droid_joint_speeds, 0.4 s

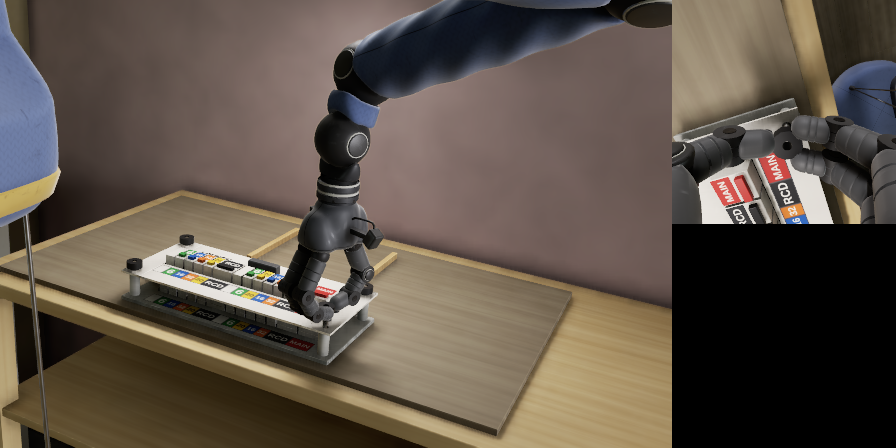R joints 93 72 -123 133 -67 -19 -7, 448 -413 88, 0 0 -100, -90 45 0, 12, tips 0 -19 158, 15 15 159, -15 17 160. Torso joints 870. Base. Camera -533 -772 598, 89 32 -33, 37 -93 8

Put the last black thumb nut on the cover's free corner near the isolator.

[-0.03, -0.01, -0.01, -0.02, 0.03, -0.02, -0.03, 1.00, 0.000, 0.000, 0.000, 0.000, 0.000, 0.000, 0.000, 0.000, 0.000, 0.000, 0.000, 0.000, 0.000]
